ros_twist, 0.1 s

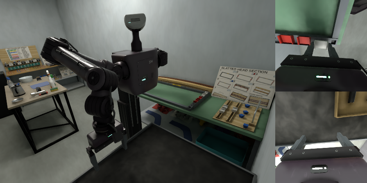R 385 -476 1042, 0 0 -100, 0 -100 0, 110. L -431 380 869, -1 0 -100, 0 -100 0, 46. Base. Camera 732 -625 1441, -69 60 -40, 68 72 -9

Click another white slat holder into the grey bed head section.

right_twist: {linear: {x: 0.000, y: 0.000, z: 0.000}, angular: {x: 0.00, y: 0.00, z: 0.00}}
right_gripper: {position: 0.110}
left_twist: {linear: {x: -0.002, y: -0.002, z: -0.036}, angular: {x: 0.00, y: 0.00, z: 0.00}}
left_gripper: {position: 0.036}
cmd_vel: {linear: {x: 0.000, y: 0.000}, angular: {z: 0.00}}
